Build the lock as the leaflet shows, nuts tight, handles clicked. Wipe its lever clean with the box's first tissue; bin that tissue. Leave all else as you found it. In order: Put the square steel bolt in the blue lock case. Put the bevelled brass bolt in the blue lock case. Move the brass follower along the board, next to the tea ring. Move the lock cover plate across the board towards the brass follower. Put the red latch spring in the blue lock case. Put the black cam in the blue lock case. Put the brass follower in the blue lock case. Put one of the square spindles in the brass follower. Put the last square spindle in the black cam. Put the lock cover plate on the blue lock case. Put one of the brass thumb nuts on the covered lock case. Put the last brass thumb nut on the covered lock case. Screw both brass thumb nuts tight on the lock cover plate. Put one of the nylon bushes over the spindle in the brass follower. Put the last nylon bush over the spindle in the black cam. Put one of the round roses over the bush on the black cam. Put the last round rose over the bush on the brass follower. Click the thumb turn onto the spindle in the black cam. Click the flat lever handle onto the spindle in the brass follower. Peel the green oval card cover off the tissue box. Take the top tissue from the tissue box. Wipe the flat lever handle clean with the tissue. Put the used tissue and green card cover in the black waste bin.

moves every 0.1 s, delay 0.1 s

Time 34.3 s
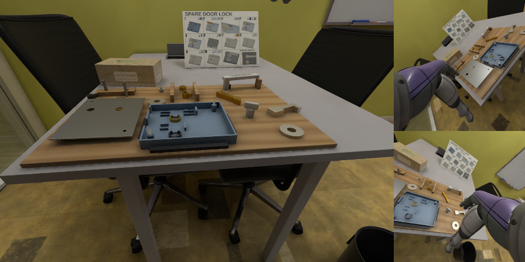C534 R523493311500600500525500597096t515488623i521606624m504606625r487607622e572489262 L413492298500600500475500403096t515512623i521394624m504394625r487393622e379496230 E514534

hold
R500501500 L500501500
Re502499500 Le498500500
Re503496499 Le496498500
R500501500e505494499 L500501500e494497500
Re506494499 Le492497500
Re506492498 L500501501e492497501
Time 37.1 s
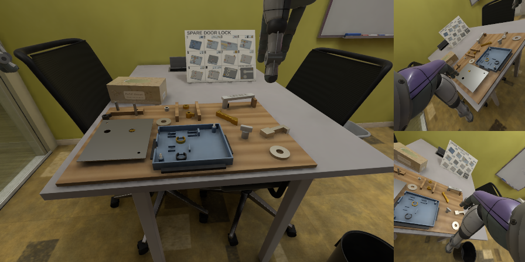C534 R525516319500600500525500597096t515488623i521606624m504606625r487607622e580502266 L419517307508600500467503406096t515512623i521394624m504394625r487393622e373523245 E514534

L528502508501513497500e509513529
Re501498498 L532499507502514498500e510507531
Re501499498 L542498506502517499500e514502534
Re498503502 L551497502501521501500e518497540
L554496497501522502500e522491539
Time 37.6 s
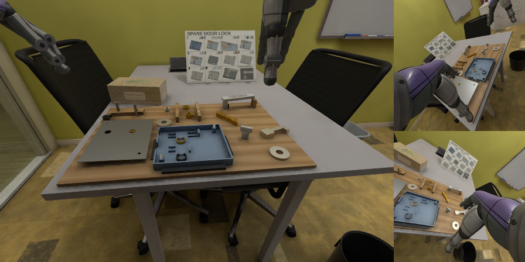C534 R525516319500600500525500597096t515488623i521606624m504606625r487607622e580502266 L437519311512599500444507418096t515512623i521394624m504394625r487393622e378529262 E514534

Re500500500 L550495494501520504500e522486532
L544495491501518505500e522483526
L535496491502514505500e519484519
L528497492502511504500e515486514
L517498494501507503500e511490509
